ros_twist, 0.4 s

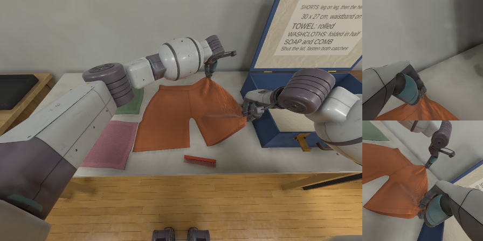R 536 -292 169, -6 -15 -99, 99 14 -8, 0, tips 24 54 151, 33 72 154, 6 70 153. L 905 -181 112, 1 -14 -99, -100 -8 0, 0, tips 16 -59 149, 27 -65 153, 5 -72 155. Base. Head 0 54. Camera 193 0 622, 58 0 -81, 0 -100 0

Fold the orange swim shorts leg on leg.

right_twist: {linear: {x: -0.009, y: 0.138, z: 0.124}, angular: {x: -0.13, y: 0.09, z: 0.07}}
right_gripper: {position: 0.000}
right_thumb: {thumb_x: 0.000, thumb_y: 0.000, thumb_z: 0.000}
right_index: {index_x: 0.000, index_y: 0.000, index_z: 0.000}
right_middle: {middle_x: 0.000, middle_y: 0.000, middle_z: 0.000}
left_twist: {linear: {x: -0.005, y: 0.083, z: 0.078}, angular: {x: -0.16, y: 0.00, z: 0.00}}
left_gripper: {position: 0.000}
left_thumb: {thumb_x: 0.000, thumb_y: 0.000, thumb_z: 0.000}
left_index: {index_x: 0.000, index_y: 0.000, index_z: 0.000}
left_middle: {middle_x: 0.000, middle_y: 0.000, middle_z: 0.000}
cmd_vel: {linear: {x: 0.000, y: 0.000}, angular: {z: 0.000}}
head: {pan: 0.00, tilt: 0.00}
